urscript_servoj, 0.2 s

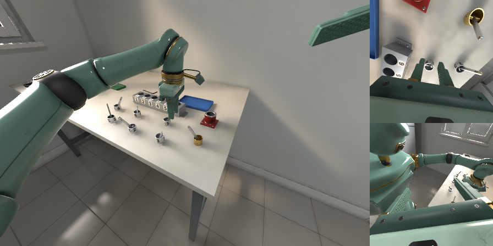R joints 100 29 -23 105 -82 105 -73, 454 -79 292, -34 89 -31, 83 44 34, 110. L joints 124 36 -82 85 -136 135 -86, 635 219 62, 0 5 -100, -100 -9 0, 33. Torso joints 78. Camera 284 32 315, 74 29 -61, 37 -93 0
servoj([1.7418, 0.4983, -0.3948, 1.8290, -1.4353, 1.8266, -1.2766]) # right
rq_move(0) # right
servoj([2.1560, 0.6322, -1.4254, 1.4794, -2.3740, 2.3560, -1.5014]) # left
rq_move(177) # left
set_torso([0.078])

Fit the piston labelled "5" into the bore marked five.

servoj([2.1521, 0.6358, -1.4188, 1.4830, -2.3696, 2.3502, -1.5051]) # left
rq_move(207) # left
